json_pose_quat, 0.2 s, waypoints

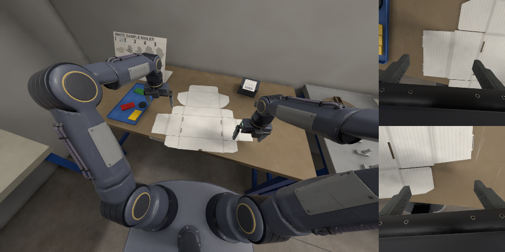R 377 -239 81, 0 0 -100, 0 -100 0, 110. L 523 211 124, 0 0 -100, 0 -100 0, 110. Base. Head 6 54. Camera 44 7 613, 58 6 -81, 10 -99 0
{"right": {"position": [0.377, -0.239, 0.081], "rotation": [0.000, -1.000, 0.000, 0.001], "gripper": 0.110}, "left": {"position": [0.523, 0.211, 0.124], "rotation": [0.000, -1.000, 0.000, 0.001], "gripper": 0.110}, "base": [0.000, 0.000, 0.000], "head": [0.100, 0.951]}

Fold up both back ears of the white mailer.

{"right": {"position": [0.427, -0.223, 0.078], "rotation": [0.005, -1.000, 0.000, 0.002], "gripper": 0.100}, "left": {"position": [0.539, 0.191, 0.111], "rotation": [-0.004, -1.000, 0.000, 0.001], "gripper": 0.100}, "base": [0.000, 0.000, 0.001]}
